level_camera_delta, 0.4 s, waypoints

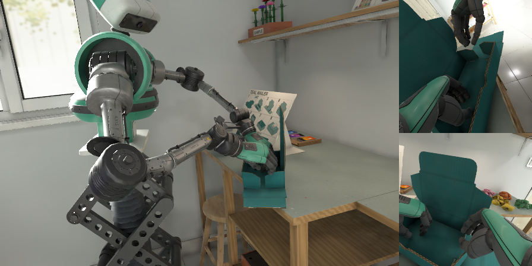R 173 341 899, 26 85 46, 97 -22 -14, 11, tips 16 37 122, 21 62 124, 4 65 124, -12 68 122, -27 70 109. L 193 404 1053, 2 100 -1, -57 2 82, 18, tips 15 -30 125, 21 -64 125, 4 -63 125, -12 -64 122, -28 -66 109. Base. Camera 422, -2 23 97, 100 9 0

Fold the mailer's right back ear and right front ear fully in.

R492490494503490508515t499489502i501505501m500503501r500501500l500500500 L500516502499499500496t499497499i500500500m500500500r500500500l500500500 B500500500
